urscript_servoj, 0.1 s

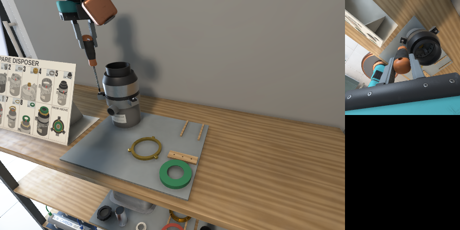R joints -11 4 75 0 101 137, 667 117 333, 0 0 -100, 81 -59 0, 31. Base. Camera 146 -328 461, 80 23 -55, 28 -96 0
servoj([-0.1906, 0.0678, 1.3090, 0.0002, 1.7655, 2.3894])
rq_move(183)
set_base([0.000, 0.000, 0.0000])

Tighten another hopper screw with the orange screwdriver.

servoj([-0.1916, 0.0690, 1.3062, -0.0025, 1.7677, 1.7703])
rq_move(205)
set_base([0.000, 0.000, 0.0001])
